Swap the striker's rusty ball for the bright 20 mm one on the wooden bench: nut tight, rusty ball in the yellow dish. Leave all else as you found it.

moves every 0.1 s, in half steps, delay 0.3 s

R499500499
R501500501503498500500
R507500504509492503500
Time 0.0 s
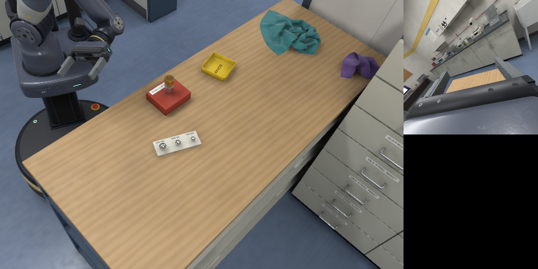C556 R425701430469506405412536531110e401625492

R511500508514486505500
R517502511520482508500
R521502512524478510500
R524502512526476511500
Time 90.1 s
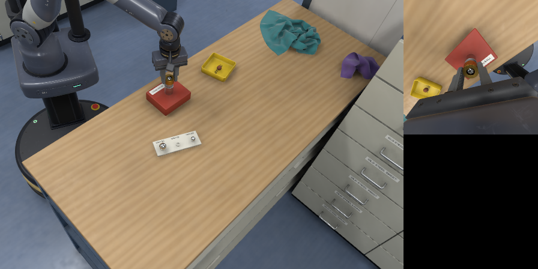C556 R493736465499600500403500476033e422636484

R497498497503612500500
R497498497500612500500
R497498497501610501500
R497498497501610501500
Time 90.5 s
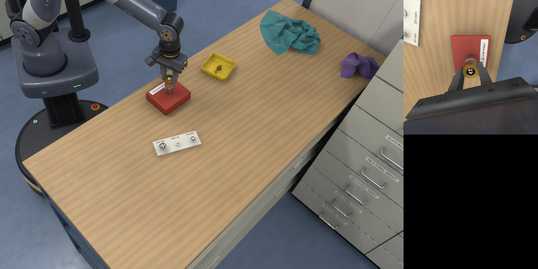C556 R493736465500600501417500556033e422636484

R497498497501610501500
R497498497501610501500
R497498497501610501500
R499498499503610500500
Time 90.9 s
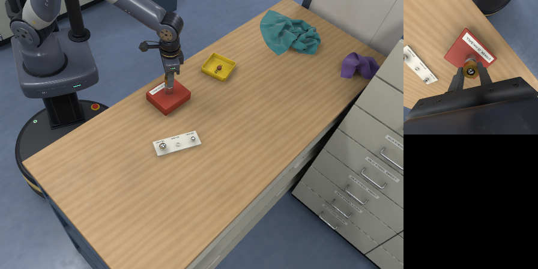C556 R493736465500600500476500597033e422636484

R499498499503612500500
R497498500503612500500
R497498500503612500500
R497498500501610499500
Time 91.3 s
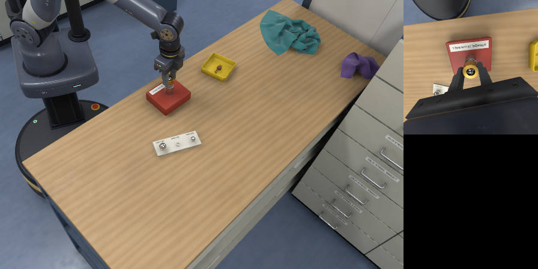C556 R493736465500600499564500577033e422636484

R499498499501608499500
R499498499501608499500
R499498499501610499500
R499498499501610499500
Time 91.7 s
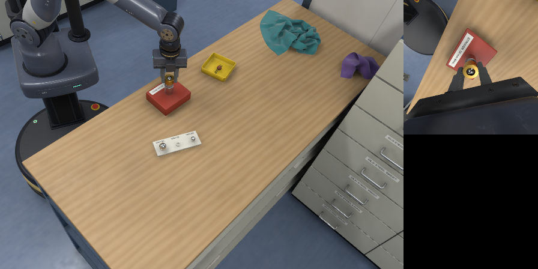C556 R493737465499600499599501513033e423636484

R499498499501608499500
R499498499501608499500
R499498499500608500500
R499498499501602501500
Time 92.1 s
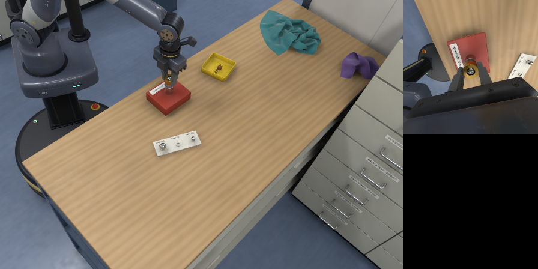C556 R493737465500600500569500427032e423636484

R499498499501562501500
R499498499500522500500
hold
hold
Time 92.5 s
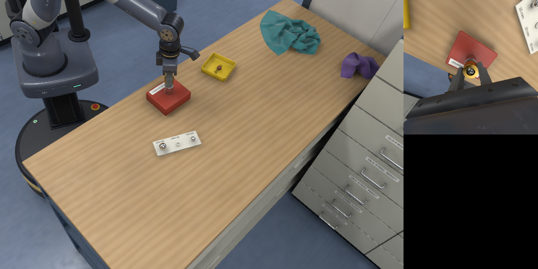C556 R493737465500600500500500400032e423636484

R499498499500498500510
hold
hold
hold
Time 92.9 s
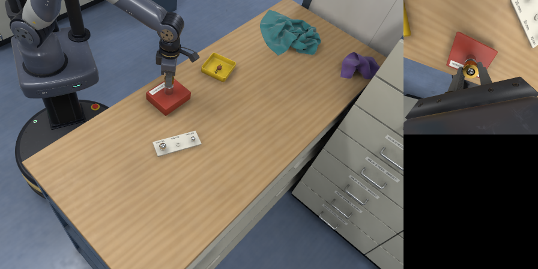C556 R493737465499600500495500400033e423636484

R497500500501492499500
R497500500499454499500
R497498500499412499500
R499498501500394500500
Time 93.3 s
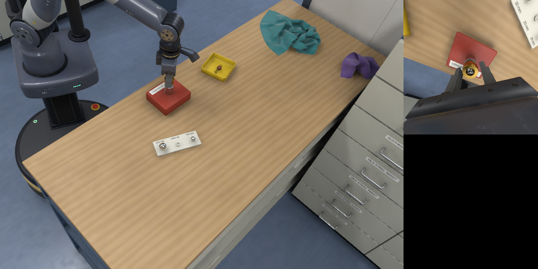C556 R493737465499600500496500400042e423636484

R497498500499392499500
R497498500499390499500
R497498500497390500500
R497500500497392500500
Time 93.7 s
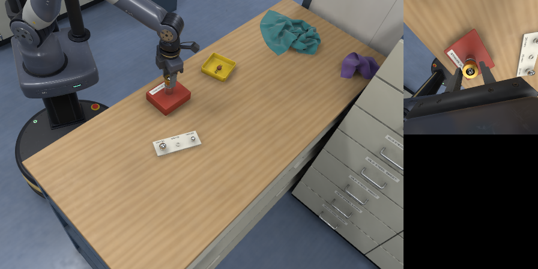C556 R493737465500600500558500418042e423636484

R499500501500390500500
R497498500500390500500
R499498499499392499500
R499498499499392499500
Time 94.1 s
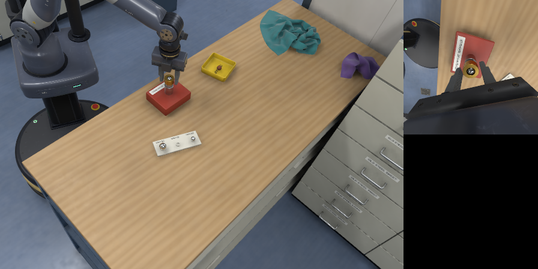C556 R493737465500600499599500489042e422636484

R497500500497392500500
R497500500497390500500
R499498501500390500500
R499498501500390500500
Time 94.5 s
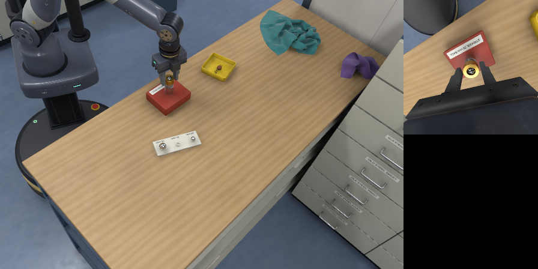C556 R493737465500600500575500566042e422636484

R497498500499390499500
R497498500499390499500
R499498499499390499500
R499500499497392500500
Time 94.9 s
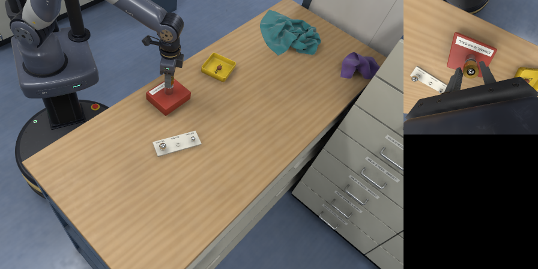C556 R493737465500600500512500599042e422636484

R497500500497390500500
R499498501499390499500
R497498500499390499500
R497498500499392499500
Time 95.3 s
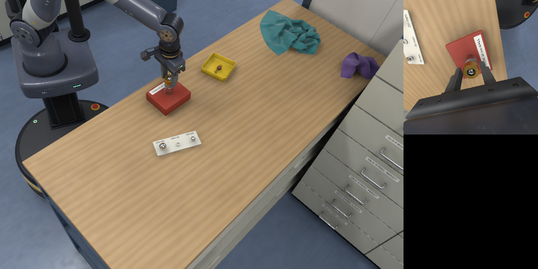C556 R493737465500600500427500568042e422636483

R497498500499390499500
R499498499499390499500
R499498499497390500500
R497500500497392500500
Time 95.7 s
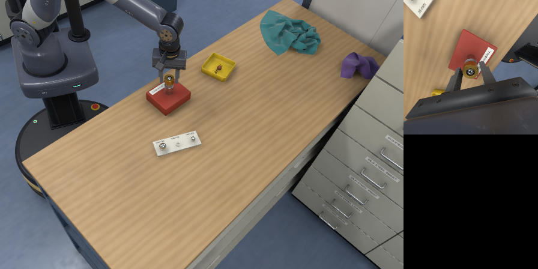C556 R493737465500600500400500501042e422636484

R499500501499400499500
R499498501500438500500
R497498500500478500500
hold
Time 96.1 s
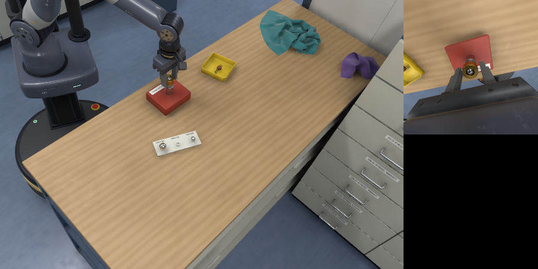C556 R493737465500600500440500420042e423636484

R499498499500500500479
hold
hold
hold
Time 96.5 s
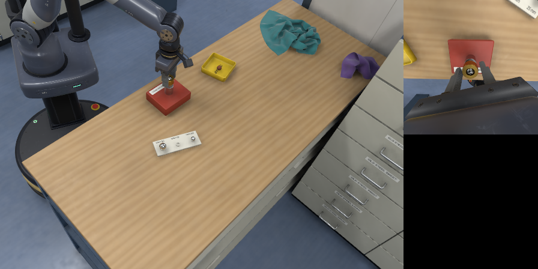C556 R493737465500600500456500410042e422636484

R497498500500508500500
R497498500500546500500
R497498500501588499500
R499498499501606499500
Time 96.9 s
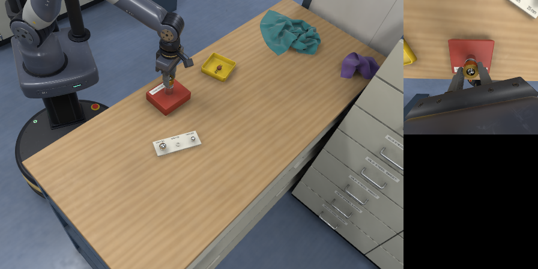C556 R493737465499600500455500411033e423636484

R499498499503610500500
R499498499503610500500
R499498499503610500500
R499498499501610499500
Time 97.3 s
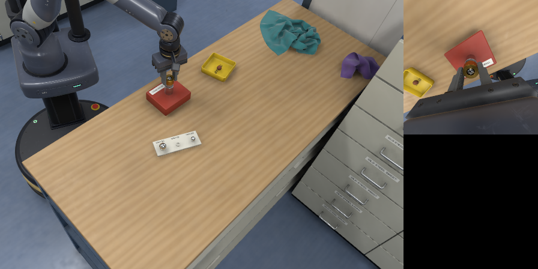C556 R493737465500600500410500456033e423636484

R499498499501610499500
R499498499501610499500
R499498499503610500500
R499498499501608501500
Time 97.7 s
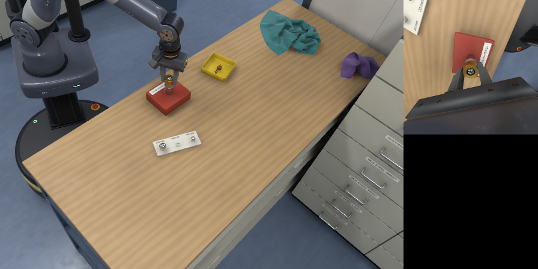C556 R493737465500600500404500528033e423636484

R499498499501608501500
R499498499503608500500
R499498499503610500500
R499498499503610500500
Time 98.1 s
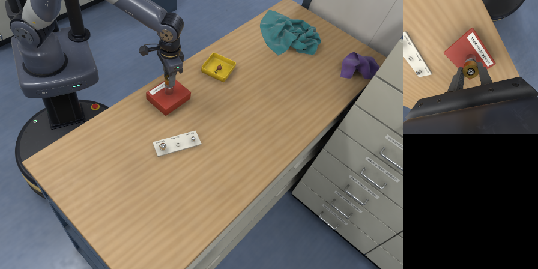C556 R493737465500600500466500594033e423636484

R499498499503608500500
R499498499503610500500
R499500499503610500500
R499500499503608500500
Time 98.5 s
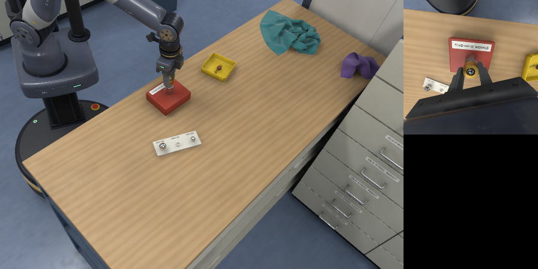C556 R493737465500600499547500588033e422636484

R499500499501610499500
R499500499501610499500
R499500499501610499500
R499500499501610499500
